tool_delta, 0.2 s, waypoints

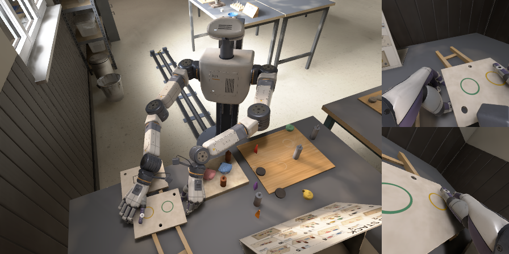R -292 889 378, -18 91 -36, -40 -40 -82, 0, tips 65 95 80, 22 83 105, 5 84 111, -13 79 106, -32 69 91. L -100 861 400, -50 85 -18, -31 2 95, 29, tips 13 -16 124, 15 -77 125, 6 -44 74, -10 -40 66, -21 -39 59. Base. Camera 878, -6 71 70, 100 8 0

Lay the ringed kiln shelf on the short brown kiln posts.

R505498499500500499500t500501500i500497500m500500500r500500500l500500500 L504502502500500500499t503499500i500500500r500500500l500500500 B500500500
